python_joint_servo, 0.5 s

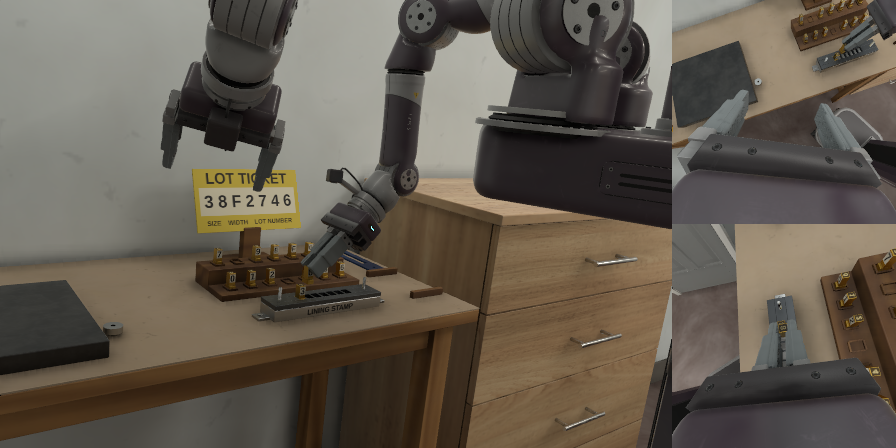R joints -4 58 35 89 119 47 -2, 446 -20 861, 30 66 -69, 91 -41 0, 12. L joints 44 16 33 115 81 43 7, 393 297 1056, 53 -43 -73, -76 -62 -19, 94. Torso joints 820. Base. Camera -80 825 1147, 49 -85 -21, -85 -52 10
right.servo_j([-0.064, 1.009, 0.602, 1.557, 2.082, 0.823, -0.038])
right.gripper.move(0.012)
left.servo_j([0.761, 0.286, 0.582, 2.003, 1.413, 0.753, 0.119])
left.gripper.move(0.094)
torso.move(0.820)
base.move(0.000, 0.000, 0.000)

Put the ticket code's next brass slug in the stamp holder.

right.servo_j([-0.072, 1.049, 0.616, 1.526, 2.104, 0.836, -0.063])
right.gripper.move(0.000)
